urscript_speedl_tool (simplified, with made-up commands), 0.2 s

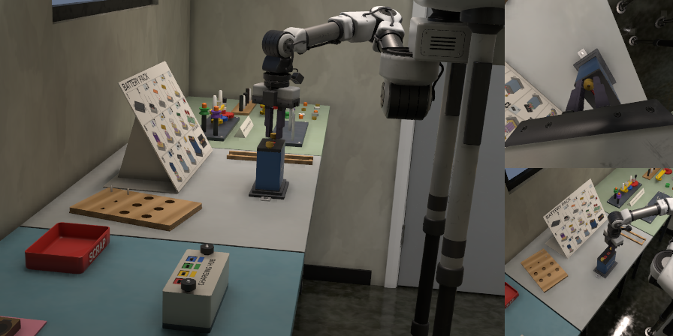R 72 408 1749, 0 100 0, 88 0 -47, 18. Base. Camera 548, 1 28 96, 100 -4 0

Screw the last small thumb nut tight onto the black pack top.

speedl(in_tool([0.003, -0.004, 0.000, 0.00, 0.00, -2.11]), a=5)
rq_move(179)
set_base([0.000, 0.000, 0.00])
